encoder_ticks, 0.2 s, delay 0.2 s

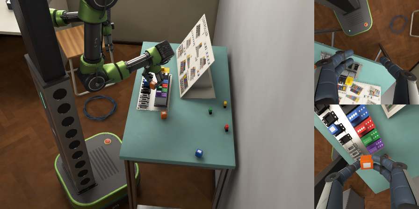R joints 3 -17 113 35 -112 70, 326 -181 152, 2 -5 -100, 43 -90 5, 21, tips 0 -19 144, 12 20 146, -12 19 147. L joints -39 -31 130 -38 -105 -82, 257 154 200, 2 -7 -100, 40 91 -5, 61, tips 0 39 146, 12 -39 147, -12 -39 147. Torso joints 827. Base. Camera -328 -1217 1303, 37 57 -73, 84 -54 1
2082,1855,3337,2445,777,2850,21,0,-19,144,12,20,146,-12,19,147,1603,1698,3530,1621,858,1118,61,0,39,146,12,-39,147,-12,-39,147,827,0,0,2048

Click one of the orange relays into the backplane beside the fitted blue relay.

1850,1945,3134,2400,822,2710,7,0,7,132,12,-3,136,-12,-5,137,1603,1698,3530,1621,859,1118,61,0,39,145,12,-38,147,-12,-39,147,827,0,0,2048
